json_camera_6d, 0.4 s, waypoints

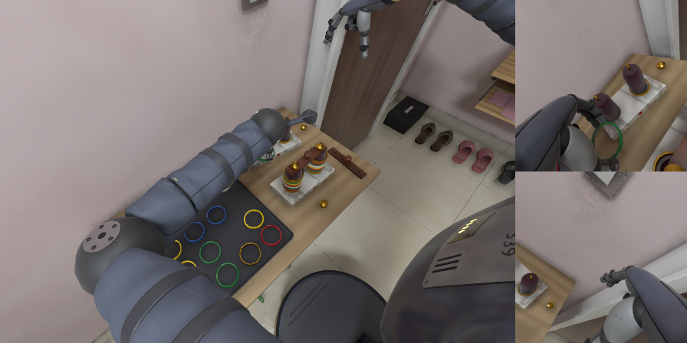R 236 -336 619, 3 57 82, -65 -61 45, 96, tips 15 -12 123, 24 105 124, 6 106 125, -10 40 66, -22 39 60. L 20 -62 670, 10 56 83, 31 77 -56, 53, tips 15 -10 124, 24 -78 125, 7 -79 125, -10 -41 60, -21 -41 54. Base. Camera 645, -3 -57 -82
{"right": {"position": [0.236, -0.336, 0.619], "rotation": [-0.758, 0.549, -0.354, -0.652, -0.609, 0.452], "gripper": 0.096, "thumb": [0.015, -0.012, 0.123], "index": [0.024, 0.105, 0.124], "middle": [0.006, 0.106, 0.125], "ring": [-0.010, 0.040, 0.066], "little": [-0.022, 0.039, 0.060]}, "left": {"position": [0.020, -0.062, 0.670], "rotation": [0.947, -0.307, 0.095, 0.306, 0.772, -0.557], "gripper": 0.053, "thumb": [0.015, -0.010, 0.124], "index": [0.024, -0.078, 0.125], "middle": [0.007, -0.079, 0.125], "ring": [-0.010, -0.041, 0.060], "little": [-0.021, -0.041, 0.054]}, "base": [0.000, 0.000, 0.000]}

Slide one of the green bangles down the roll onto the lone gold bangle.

{"right": {"position": [0.236, -0.336, 0.619], "rotation": [-0.757, 0.548, -0.355, -0.652, -0.610, 0.450], "gripper": 0.096, "thumb": [0.015, -0.012, 0.123], "index": [0.024, 0.105, 0.124], "middle": [0.005, 0.106, 0.125], "ring": [-0.010, 0.040, 0.066], "little": [-0.021, 0.039, 0.060]}, "left": {"position": [0.081, -0.188, 0.730], "rotation": [0.951, -0.308, 0.037, 0.276, 0.783, -0.557], "gripper": 0.038, "thumb": [0.015, -0.016, 0.124], "index": [0.024, -0.075, 0.125], "middle": [0.007, -0.077, 0.125], "ring": [-0.010, -0.041, 0.060], "little": [-0.021, -0.040, 0.055]}, "base": [0.000, 0.000, 0.000]}
